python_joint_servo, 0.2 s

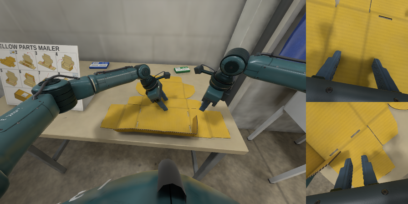R joints 92 44 -92 104 88 -80 -4, 482 -164 98, 13 10 -99, 89 -45 7, 19. L joints 76 18 -86 64 104 -61 -52, 562 -8 18, 0 -55 -84, -100 0 0, 63. Torso joints 327. Base. Head 6 44. Camera 110 9 459, 72 7 -69, 10 -99 0
right.servo_j([1.598, 0.775, -1.607, 1.807, 1.530, -1.399, -0.074])
right.gripper.move(0.019)
left.servo_j([1.325, 0.317, -1.509, 1.121, 1.811, -1.058, -0.905])
left.gripper.move(0.063)
torso.move(0.327)
base.move(0.000, 0.000, 0.000)
head.move(0.104, 0.768)

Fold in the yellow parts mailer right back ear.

right.servo_j([1.573, 0.713, -1.608, 1.682, 1.528, -1.413, 0.101])
right.gripper.move(0.033)
left.servo_j([1.310, 0.310, -1.522, 1.118, 1.799, -1.045, -0.905])
